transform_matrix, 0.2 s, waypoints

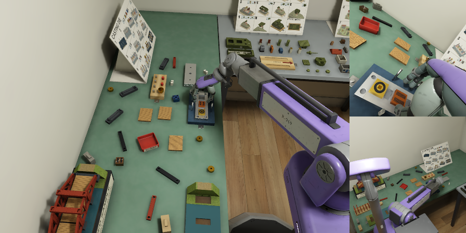R 398 -518 64, 2 11 -99, 100 -7 1, 45, tips 15 18 122, 24 77 123, 6 78 123, -8 32 78, -18 32 70. Base. Camera 473 401 975, 3 -66 -75, -100 -7 2
matrix: 0.067 0.998 0.021 0.398 0.992 -0.069 0.108 -0.518 0.109 0.014 -0.994 0.064; gripper: 0.045; thumb: 0.015 0.018 0.122; index: 0.024 0.077 0.123; middle: 0.006 0.078 0.123; ring: -0.008 0.032 0.078; little: -0.018 0.032 0.070
base: 0.000 0.000 0.000

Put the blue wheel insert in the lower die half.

matrix: 0.520 0.853 0.042 0.444 0.851 -0.522 0.064 -0.537 0.077 0.003 -0.997 0.116; thumb: 0.015 0.017 0.122; ring: -0.009 0.031 0.077; little: -0.018 0.033 0.071
